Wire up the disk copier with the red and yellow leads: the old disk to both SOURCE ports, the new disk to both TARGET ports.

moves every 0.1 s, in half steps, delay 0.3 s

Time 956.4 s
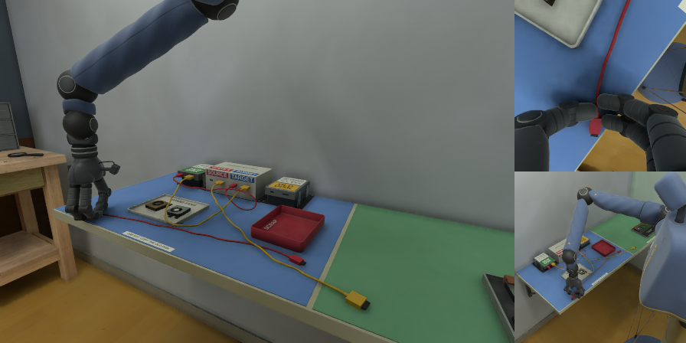C515 R382586423499600499500499400001t500485658i515505660m485512660e472438426

Rm500492497
hold
Rt500509495i500494496
Rm500491496
hold
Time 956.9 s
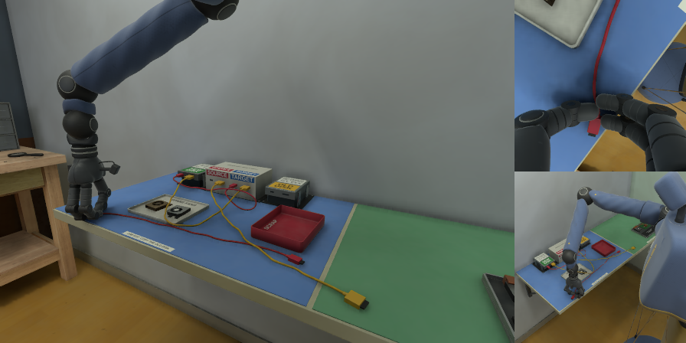C515 R382586423499600499500499400000t500487658i515503659m485511660e472438426

Rt500509495
hold
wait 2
R498500500
hold
R499500498
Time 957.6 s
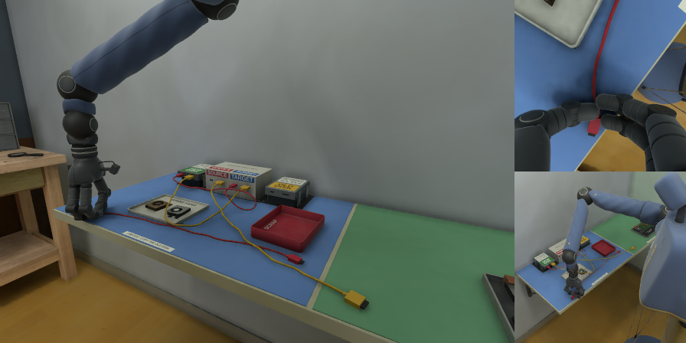C515 R382586423499600499500499400000t500487658i515503659m485511660e472438426

hold
hold
R500480500500506500500e502484499
R506458501500514500500
R516446508500524500500
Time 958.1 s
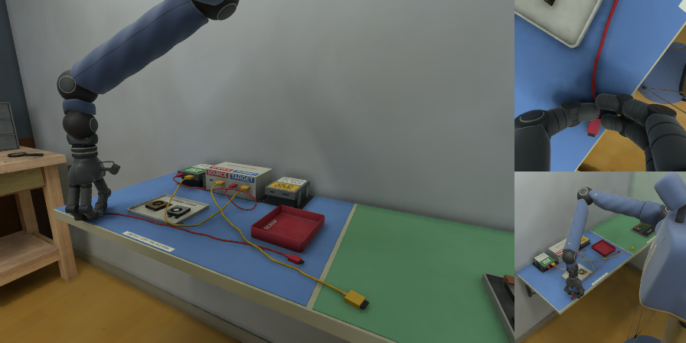C515 R382586423499600499500499400000t500487658i515503659m485511660e472438426

R528446513500532498500
R538452520500538498500
R542458523500538500500
R544464523500538500500
R546470524500538498500e546484481
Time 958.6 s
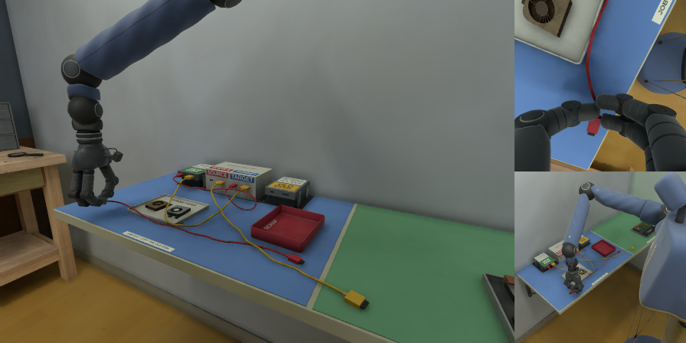C515 R386575426500600499481499402000t500487658i515503659m485511660e477431425

R546476524500538498500e542486482
R547478524502538499500
R547480524502538499500
R550486523500536498500
R549488525500536498500
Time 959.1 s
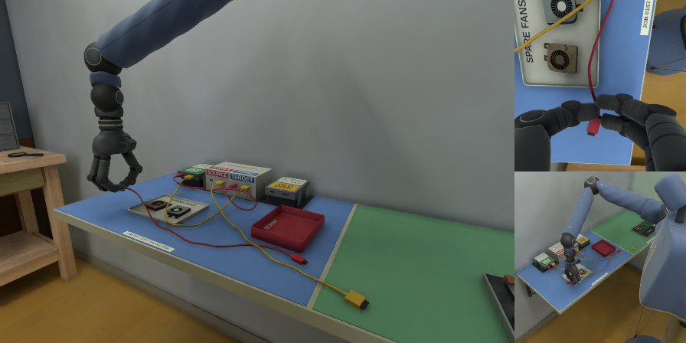C515 R399567433500600500448500414000t500487658i515503659m485511660e490427420

R549490525500536498500
R552494523500538498500e543502478
R554496524500538498500e538504479
R554498524500538498500e538506479
R552498523500538498500e538508479
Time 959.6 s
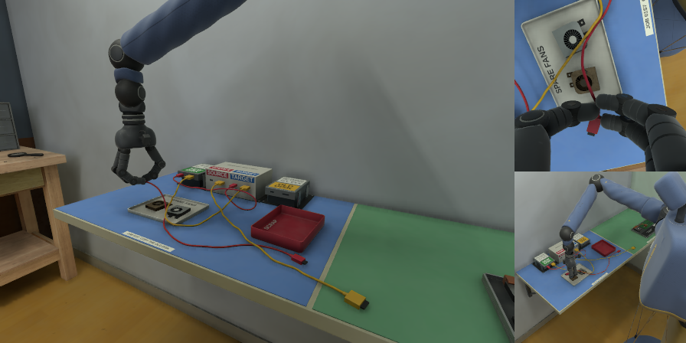C515 R412565440501600500423501437000t500487658i515503659m485511660e502426414

R554498522500538498500e536510478
R552498523500536498500e536510478
R554500524502536499500e532508479
R551500525500538498500
R551502525500538498500
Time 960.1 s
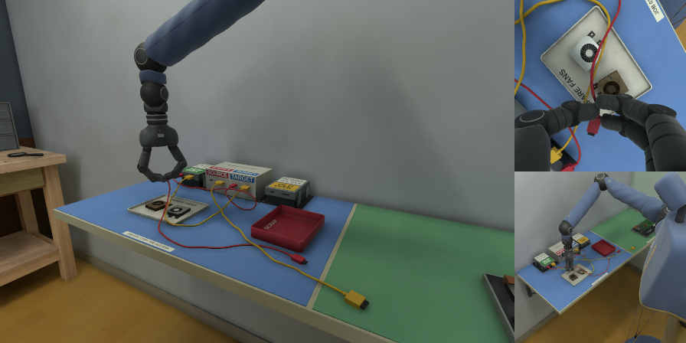C515 R427565447502600499406502467000t500487658i515503659m485511660e511427409

R549506527500538500500
R546512530500538500500
R544516532500536498500
R535522532500534498500e504520499
R530524530500530498500e497520503
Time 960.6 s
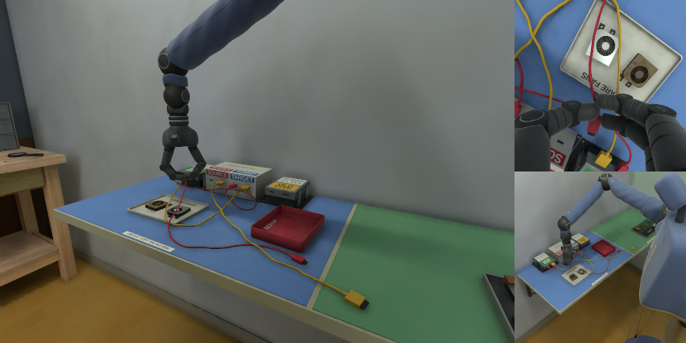C515 R441567455502600498400502501000t500487658i515503659m485511660e519430404

R524524529500522498500e499522504
R517522523502516499500e497524503
R509512515e500514502
Re495508503
R496494499500500500500
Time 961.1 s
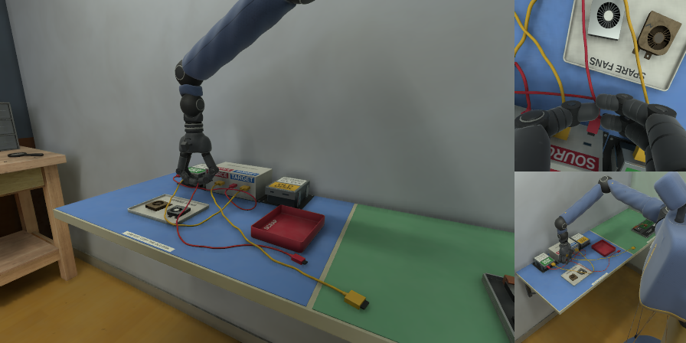C515 R449573463503600497404504527000t500487658i515503659m485511660e520435403

hold
hold
hold
hold
R501494502501498496500
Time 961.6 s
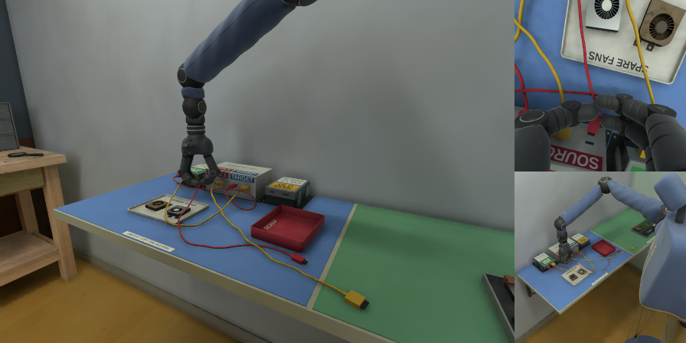C515 R450574465503600497404503529000t500487658i515503659m485511660e519436404

R502492507500498492500
R501494511500498492500
R502498509
hold
hold
R499496498
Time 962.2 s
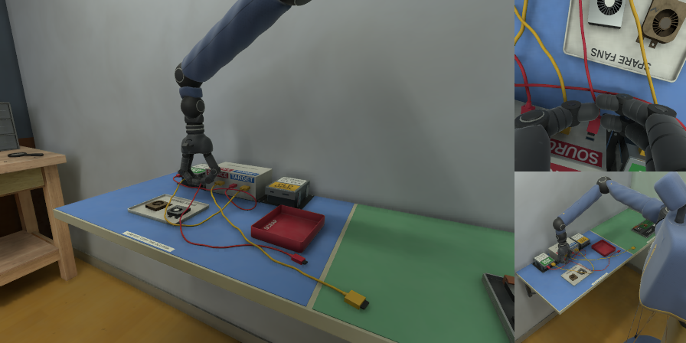C515 R451574466506600497404507528000t500487658i515503659m485511660e517435406

hold
hold
hold
hold
hold
